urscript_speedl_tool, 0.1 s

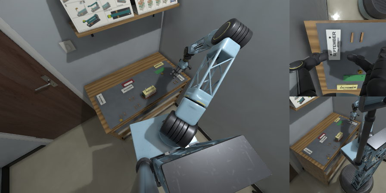R 414 844 813, -1 100 -1, -85 -2 -52, 54, tips 0 -40 162, 30 125 157, 0 38 165, -30 119 162. Base. Camera 1736, 0 87 50, 100 0 0

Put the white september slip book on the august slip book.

speedl(in_tool([-0.003, -0.027, 0.007, 0.00, 0.01, -0.09]), a=5)
rq_move(165)
set_thumb([0.000, 0.000, 0.000])
set_index([0.000, 0.000, 0.000])
set_middle([0.000, 0.000, 0.000])
set_ring([0.000, -0.012, 0.010])
set_base([0.000, 0.000, 0.00])
